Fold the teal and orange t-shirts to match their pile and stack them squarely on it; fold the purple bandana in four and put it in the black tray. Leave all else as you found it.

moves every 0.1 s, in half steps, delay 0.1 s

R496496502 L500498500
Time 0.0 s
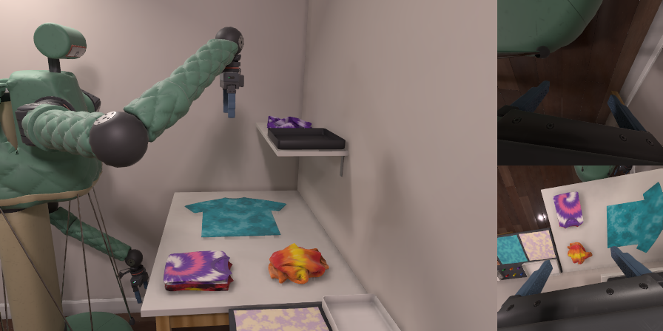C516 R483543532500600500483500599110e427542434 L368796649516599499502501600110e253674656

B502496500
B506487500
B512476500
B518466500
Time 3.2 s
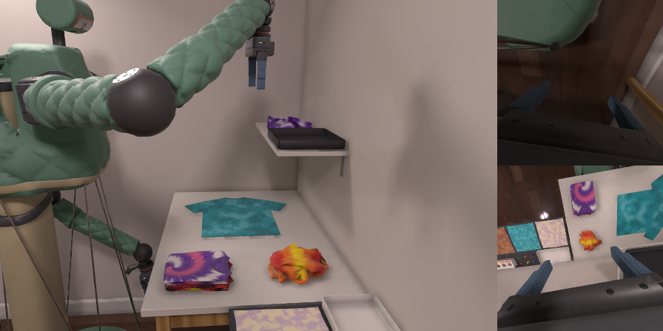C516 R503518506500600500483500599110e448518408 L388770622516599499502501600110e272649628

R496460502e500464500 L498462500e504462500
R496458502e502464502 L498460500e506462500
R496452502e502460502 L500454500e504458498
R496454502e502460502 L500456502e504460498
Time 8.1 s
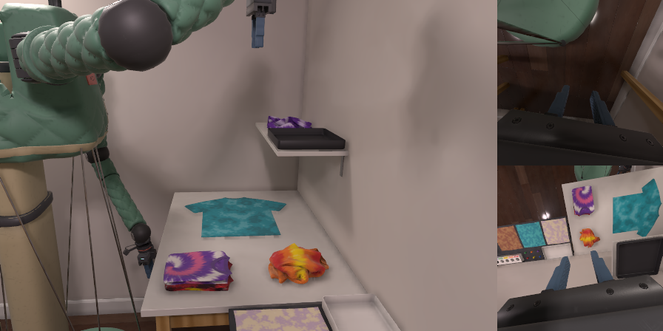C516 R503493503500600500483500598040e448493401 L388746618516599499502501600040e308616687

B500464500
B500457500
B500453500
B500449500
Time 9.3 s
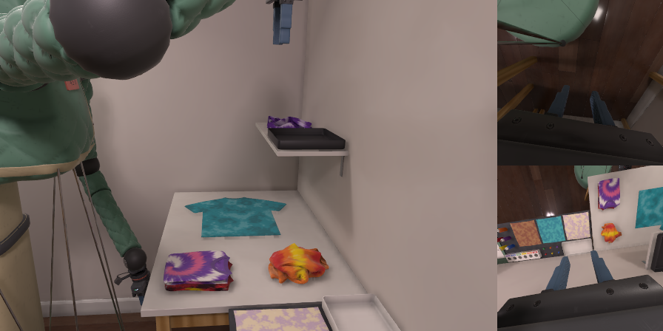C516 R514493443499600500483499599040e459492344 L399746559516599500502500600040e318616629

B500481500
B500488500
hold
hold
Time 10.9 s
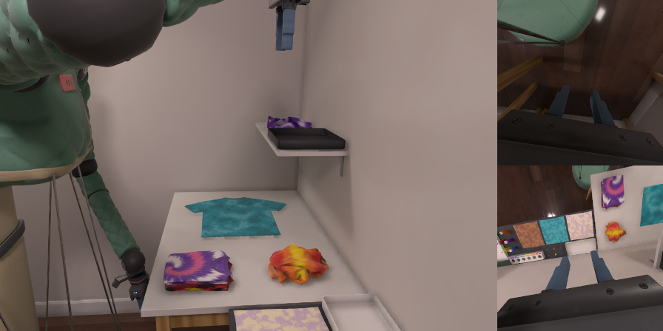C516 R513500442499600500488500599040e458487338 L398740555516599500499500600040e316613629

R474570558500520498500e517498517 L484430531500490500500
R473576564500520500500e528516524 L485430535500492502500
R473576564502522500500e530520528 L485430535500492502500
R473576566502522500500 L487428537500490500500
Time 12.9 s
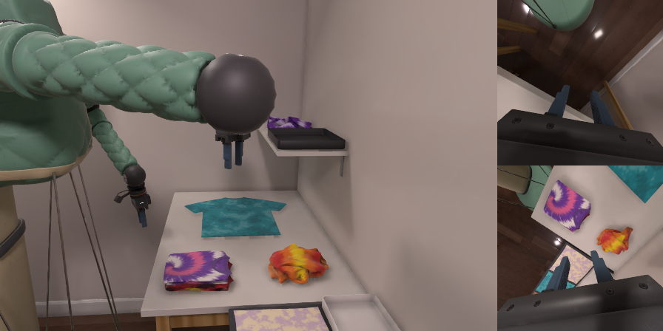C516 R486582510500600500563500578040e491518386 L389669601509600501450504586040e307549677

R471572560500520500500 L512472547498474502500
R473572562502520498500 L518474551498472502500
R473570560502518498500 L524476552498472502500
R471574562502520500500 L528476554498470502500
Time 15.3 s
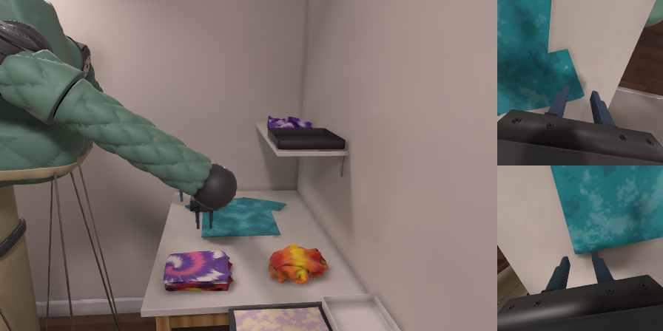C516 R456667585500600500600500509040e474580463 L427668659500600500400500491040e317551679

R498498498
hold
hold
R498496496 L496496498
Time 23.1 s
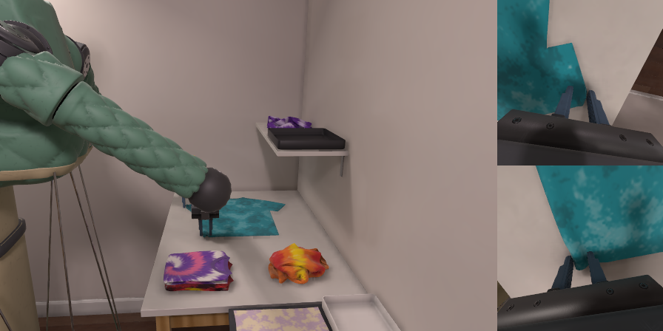C516 R457677587501600500600499509027e471583467 L427677661500600500400500491027e318559676

R498502496500500500490 L498500496500500500490
R496502496500500500495 L498500496500500500495
hold
hold
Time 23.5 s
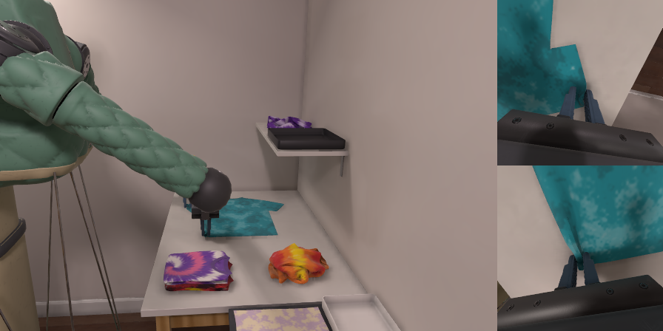C516 R457677587501600500600499509013e471583467 L427677661500600500400500491017e318559676

hold
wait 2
R498500498500500500504
hold
L498498498500500500505
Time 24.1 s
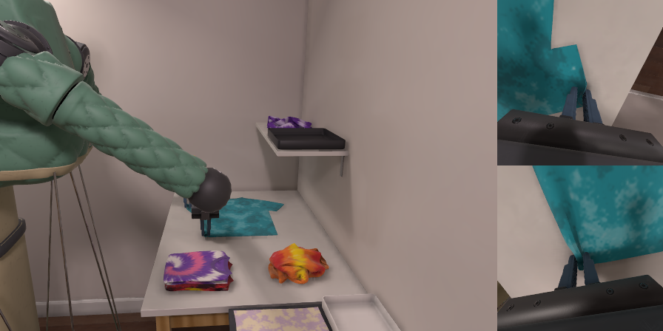C516 R457677587501600500600499509016e471583467 L427677661500600500400500491012e318559676

R498502496500500500496
hold
L498498496500500500497
hold
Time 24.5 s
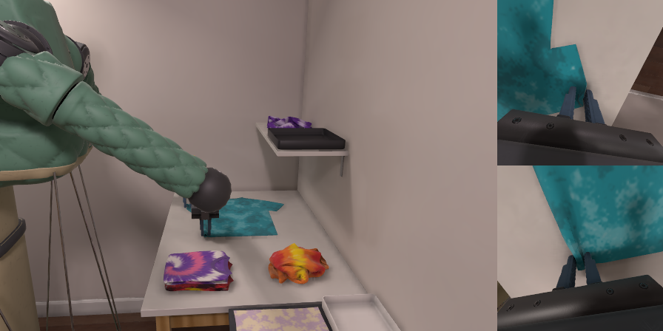C516 R457677587501600500600499509013e471583467 L427677661500600500400500491017e318559676

L498500498500500500495
hold
hold
R496500498500500502493 L496498498500500500494
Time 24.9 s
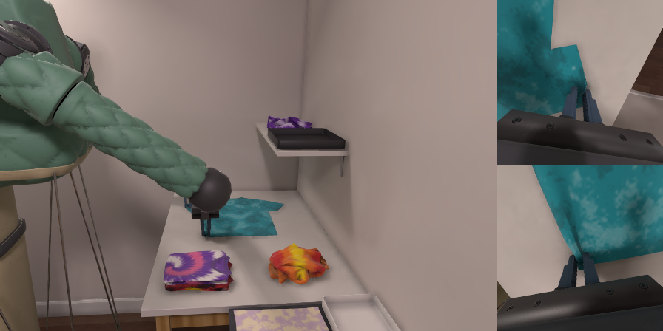C516 R457677587501600500600499509013e471583467 L427677661500600500400500491012e318559676

R498500498500500502493 L496498498500498500494
R498502496500500500493
hold
hold
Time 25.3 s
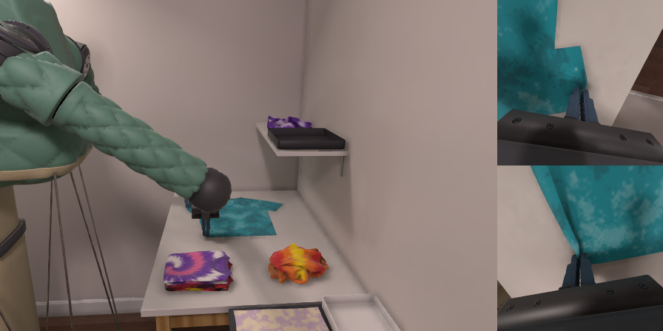C516 R457677587501600500600499509004e471583467 L427677661501600500400501491004e317559676

L498500496
hold
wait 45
R498500496 L498494498
R498498496 L498486498e510498501
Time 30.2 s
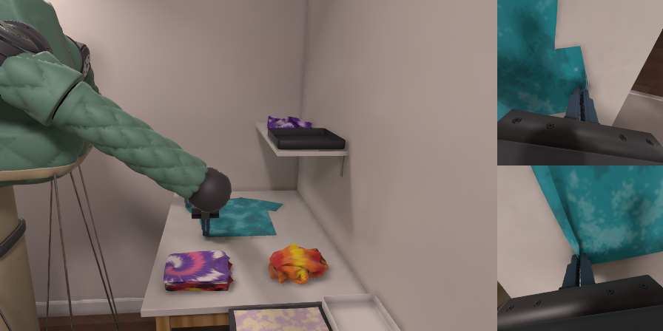C516 R457677587501600500600499509004e471583467 L427676661501600500400501491004e317559676

R498494496 L500478498500500502500
R498492498500500502500 L504470498
R500488498 L508464499
R504484498500500502500 L514460501500502502500
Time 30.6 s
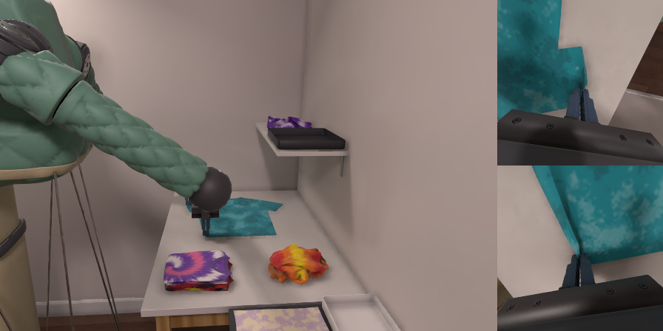C516 R457675587500600500600500509004e471582467 L428671661500600500400500491004e319555678

R506484498498500504500 L520460498500500506500
R508486497498500506500 L524460500500500506500
R508486499500500506500 L528462502498500506500
R510486499500500506500 L534462501498500506500
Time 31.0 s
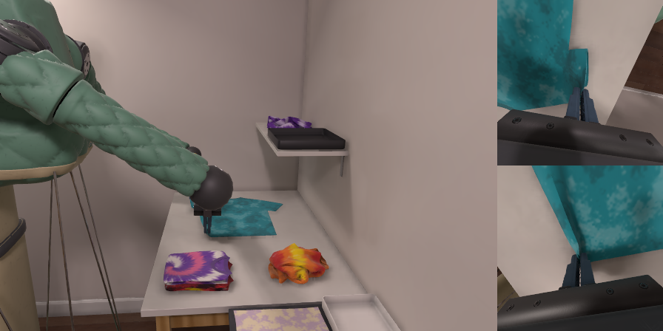C516 R459673587496600499600504509004e472581466 L434663662495600499401495491004e322555678

R512486499499500508500 L540466501501500508500
R512488499499500508500 L542470501501500508500
R514488499501500508500 L546472502499500508500
R514488499501500510500 L548474502499500510500
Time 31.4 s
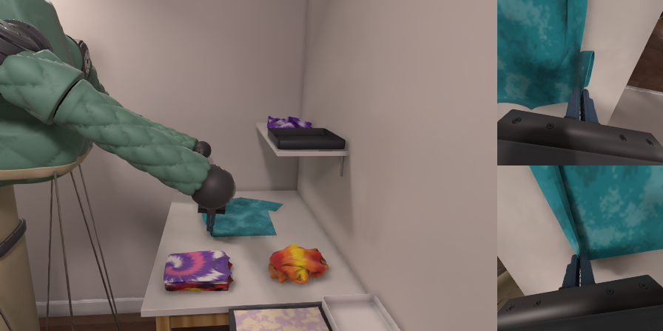C516 R462671587490599499599510509004e473580466 L444657663490599499401489491004e330561677

R514490499499500510500 L550478502501500510500
R516490501499500510500 L556480504501500510500
R516490501499500512500 L556486504499500512500
R516494499499500512500 L556490502499500512500
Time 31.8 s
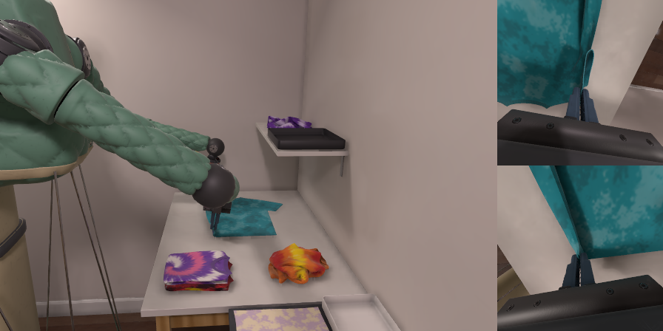C516 R466669588481598498598519509004e473580467 L456654664481598498402481491004e343569673

R516496499499500510500 L556492502501500510500
R516494499501500510500 L556494504501500510500
R516494499501500510500 L554500504501500510500
R516498499499500510500 L554504502501500510500
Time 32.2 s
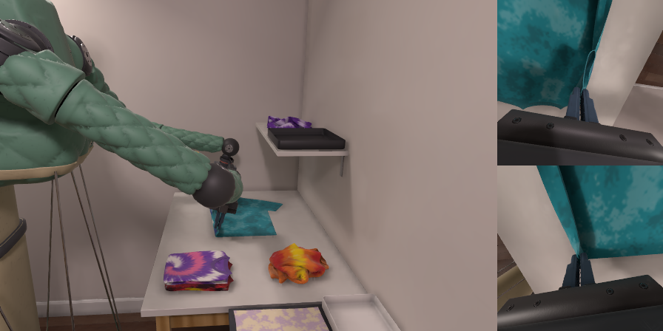C516 R470669588473596497596527509004e473580467 L469654665473596497404473491004e358577668

R514498501499500510500 L552508502499500510495
R514500499499500510500 L550510502499500510500
R512500499499500510500 L546516502501500508500
R510500499501500508500 L542518503501500508500
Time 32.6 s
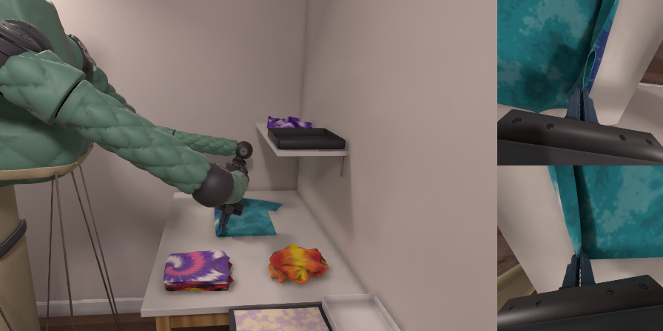C516 R473669588466594496593535508004e472580470 L480657666466594496407466491003e373581662

R510502499500500506500 L538520501501500508500
R510504497500500506500 L538522499500502506500
R510506497498500506500 L532526500500502506500
R508506497498500506500 L526528502500500504500
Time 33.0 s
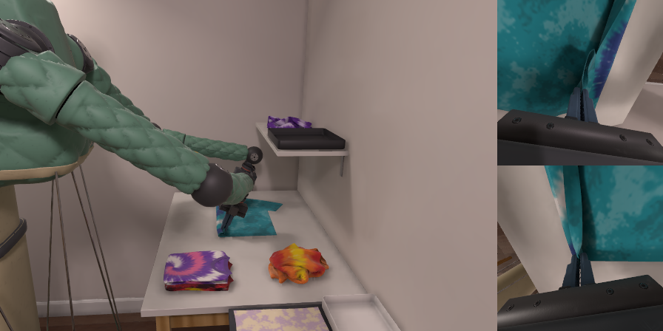C516 R476671588461592496592539508004e471581472 L488663667460592496409460492003e386584655

R504506500500500504500 L520530500500500504500
R502506500500500502500 L514532499
R500504498500500502500 L510528497502500502500
R500504498 L504522500
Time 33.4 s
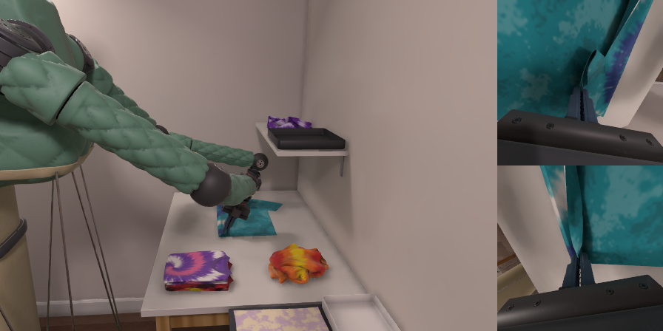C516 R477673589458591496590542508004e469581474 L492671667458591496410458492003e394586650

R500504498 L502516498
L500510498
R500498496 L498502498
L498498498
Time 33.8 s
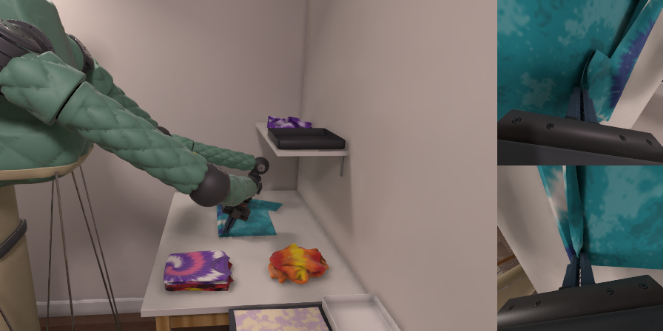C516 R477674589458591496590542508004e469582474 L493674667458591496410458492003e395587649

hold
R498498498
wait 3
L498494496
hold
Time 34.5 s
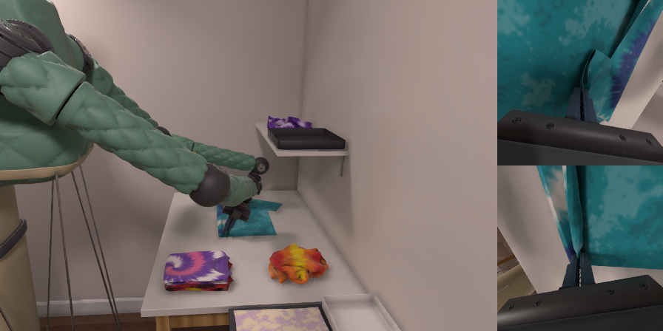C516 R477674589458591496590542508004e469582474 L493674667458591496410458492003e395587649

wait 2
R496496498 L496496498
R492494497 L492494497
R488494497 L486494497e512496499
R486494497 L484494497
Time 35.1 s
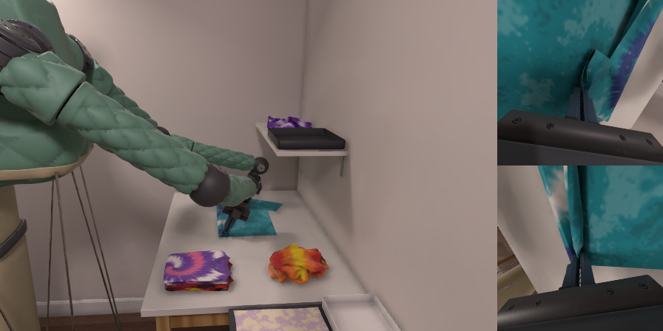C516 R476674589458591496590542508004e469582474 L492673667458591496410458492003e393586650

R486494497 L484492497
R486492497 L484492495
R488494497 L486494497
R492494497 L490496499
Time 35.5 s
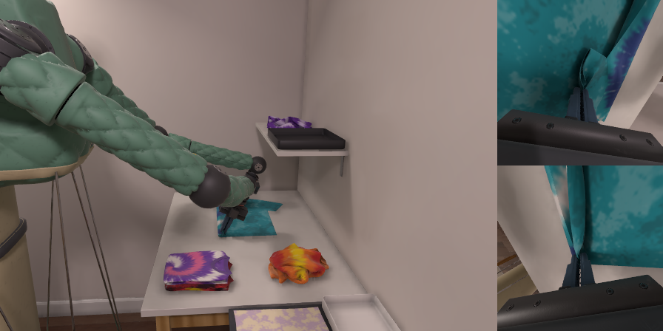C516 R473673588458591496590542508004e469582472 L489673667458591496410458492003e390586652

hold
hold
hold
R502496498 L506494498
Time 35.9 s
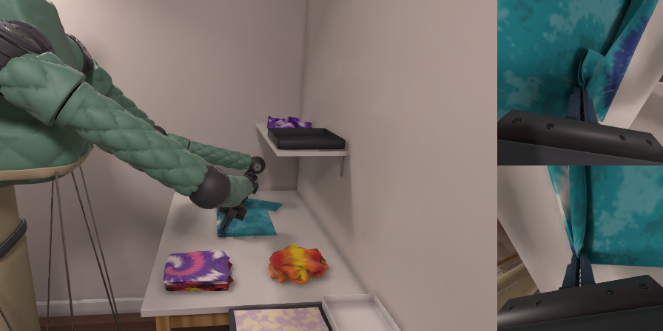C516 R473673588458591496590542508004e469582472 L488673667458591496410458492003e390586652

R508496499 L516494499
R512496499 L520496498
R512498499 L518496499
R506498498 L510496497
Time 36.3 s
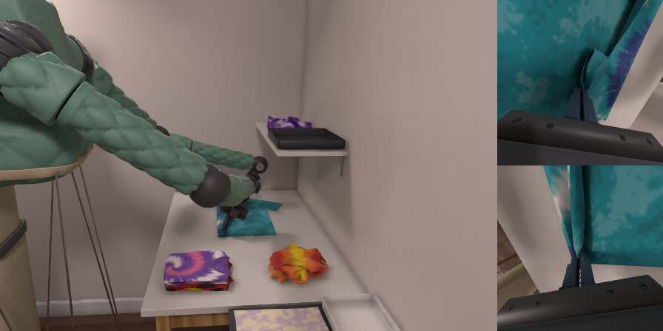C516 R476673588458591496590542508004e470582473 L492673667458591496410458492003e394586650

R500496498
hold
hold
hold
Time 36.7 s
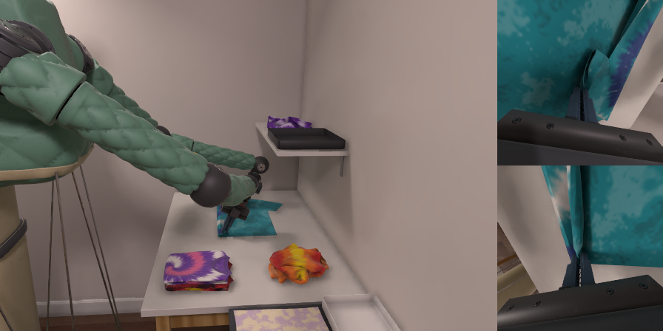C516 R476673589458591496590542508004e470582473 L493673667458591496410458492003e394586650

hold
L500496498
R500496496
hold
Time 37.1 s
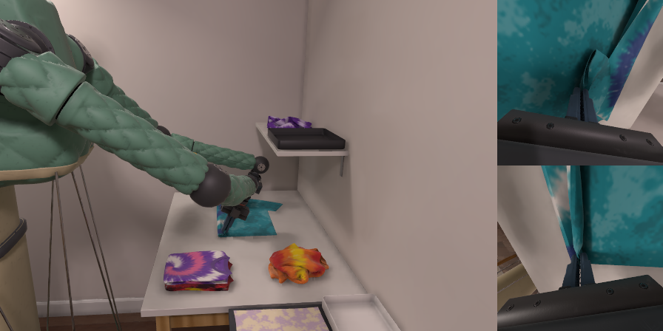C516 R476673588458591496590542508004e470582473 L493673667458591496410458492003e395586650

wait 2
R498496498500500500518 L498496498500500500519
L498494498
R500494498 L500492498
R502492498 L502492498
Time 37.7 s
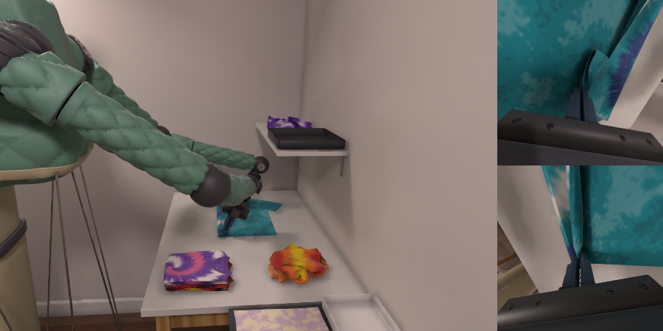C516 R476673588458591496590542508019e470581473 L493673667458591496410458492020e395586650

R504492498 L504494498
R506494498 L506494498
R508496499 L508492499
R514494499 L512492499
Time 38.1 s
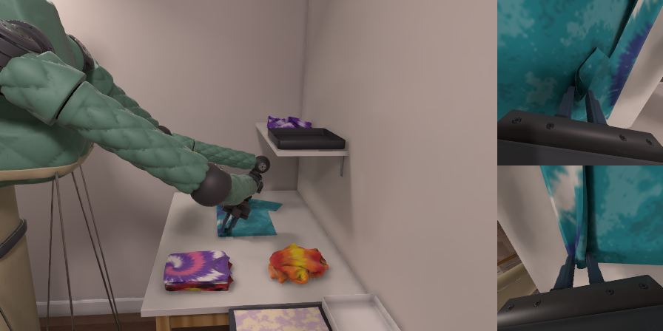C516 R477672588458591496590542508022e470581474 L495672667458591496410458492022e397586649

R520494498 L518494501
R524492500 L524492500
R524488500 L526486498
R526480500 L524480500
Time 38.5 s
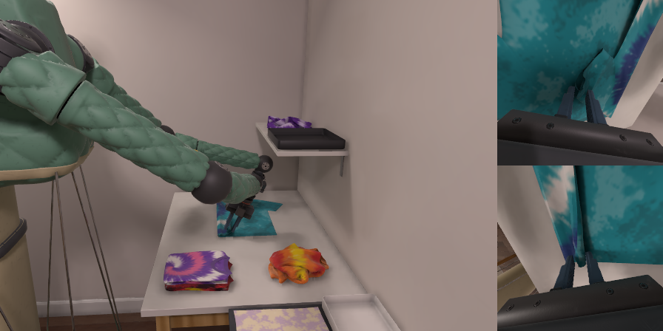C516 R482671589458591496590542508022e471579476 L499671668458591496410458492022e402585647

R526472500 L524472500
R522468498 L520470498
R516472499 L516470499
R508480499 L508478499
